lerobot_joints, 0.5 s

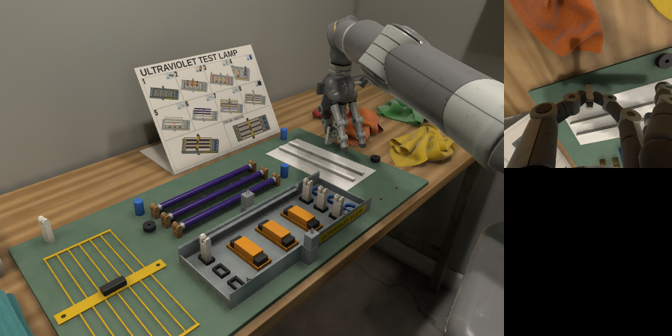R joints 30 80 -56 34 29 94 125, 623 -544 67, 4 -2 -100, -85 52 -5, 5, tips 0 -13 175, 30 117 163, 0 15 178, -30 118 162. Torso joints 799. Base. Camera 170 484 565, 51 -70 -50, -81 -59 1
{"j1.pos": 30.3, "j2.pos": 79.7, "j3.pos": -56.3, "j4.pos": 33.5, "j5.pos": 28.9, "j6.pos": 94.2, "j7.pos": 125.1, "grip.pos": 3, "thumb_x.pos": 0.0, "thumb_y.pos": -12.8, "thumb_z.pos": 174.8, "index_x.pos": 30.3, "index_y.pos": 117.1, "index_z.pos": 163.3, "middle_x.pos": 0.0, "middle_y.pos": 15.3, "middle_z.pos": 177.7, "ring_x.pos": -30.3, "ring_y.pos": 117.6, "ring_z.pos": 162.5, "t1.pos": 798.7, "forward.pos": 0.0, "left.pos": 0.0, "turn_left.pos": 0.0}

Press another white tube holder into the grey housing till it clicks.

{"j1.pos": 23.8, "j2.pos": 70.8, "j3.pos": -54.1, "j4.pos": 47.3, "j5.pos": 25.6, "j6.pos": 92.4, "j7.pos": 107.6, "grip.pos": 0, "thumb_x.pos": 0.0, "thumb_y.pos": 12.1, "thumb_z.pos": 160.5, "index_x.pos": 30.3, "index_y.pos": 101.8, "index_z.pos": 173.5, "middle_x.pos": 0.0, "middle_y.pos": -27.9, "middle_z.pos": 150.6, "ring_x.pos": -30.3, "ring_y.pos": 102.3, "ring_z.pos": 172.8, "t1.pos": 798.8, "forward.pos": 0.2, "left.pos": 0.0, "turn_left.pos": 0.0}
